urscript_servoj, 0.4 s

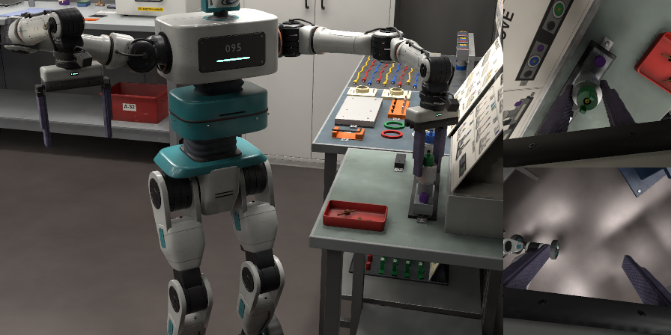R joints 11 105 5 103 109 -102 14, 342 -487 246, 0 0 -100, 0 -100 0, 128. L joints 93 34 -93 53 93 -91 17, 607 321 107, 0 0 -100, -3 -100 0, 46. Torso joints 385. Base. Camera 1883 -815 771, -83 42 -37, 45 89 -1
servoj([0.1898, 1.8378, 0.0911, 1.7953, 1.8976, -1.7818, 0.2465]) # right
rq_move(0) # right
servoj([1.6217, 0.5966, -1.6212, 0.9234, 1.6212, -1.5798, 0.2938]) # left
rq_move(164) # left
set_torso([0.385])
set_base([0.000, 0.000, 0.0000])

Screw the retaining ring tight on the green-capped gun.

servoj([0.1890, 1.8385, 0.0922, 1.7952, 1.8982, -1.7818, 0.2467]) # right
servoj([1.6164, 0.6000, -1.6090, 0.9228, 1.6146, -1.5800, -0.6138]) # left
rq_move(183) # left
set_base([0.000, 0.000, 0.0005])
